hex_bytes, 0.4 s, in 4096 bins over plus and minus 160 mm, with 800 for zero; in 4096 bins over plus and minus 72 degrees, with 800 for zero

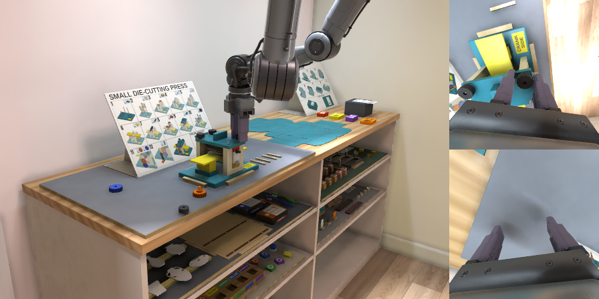R 51 411 1577, 0 100 -4, 3 -4 -100, 79. L 46 328 1203, 0 100 0, 45 0 -89, 35. Base. Camera 1307, 0 30 96, 100 0 0

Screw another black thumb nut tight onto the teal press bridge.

80080080080080080028F8058017FE8037FE35AA05800800800
